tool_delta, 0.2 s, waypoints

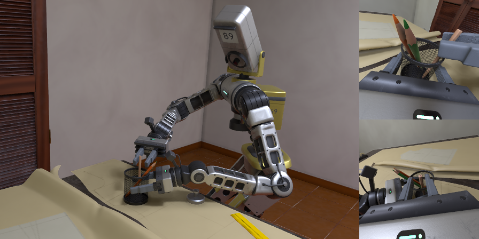R -97 440 1111, -27 26 -93, -96 0 28, 30. L -112 507 1079, -97 24 -6, -7 0 100, 77. Camera 562, 2 25 97, 100 -7 0

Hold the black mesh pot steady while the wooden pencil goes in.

R506501485 L500500500500500500499
